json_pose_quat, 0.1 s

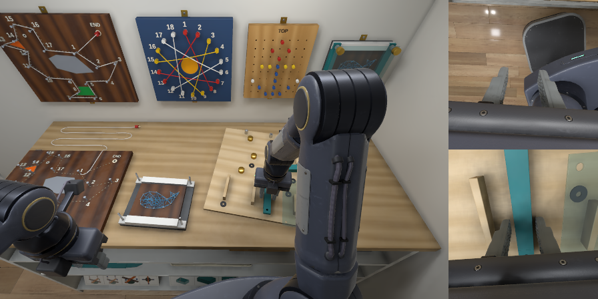R 390 -283 35, 0 0 -100, -44 -90 0, 33. L 254 200 221, 0 0 -100, -34 -94 0, 40. Base. Head -16 47. Camera 48 -22 703, 65 -19 -73, -28 -96 0
{"right": {"position": [0.390, -0.283, 0.035], "rotation": [0.001, -0.974, 0.228, -0.001], "gripper": 0.033}, "left": {"position": [0.254, 0.200, 0.221], "rotation": [0.000, -0.985, 0.172, 0.001], "gripper": 0.040}, "base": [0.000, 0.000, 0.000], "head": [-0.287, 0.822]}

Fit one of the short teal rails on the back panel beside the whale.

{"right": {"position": [0.390, -0.282, 0.035], "gripper": 0.013}, "left": {"position": [0.254, 0.199, 0.221]}}
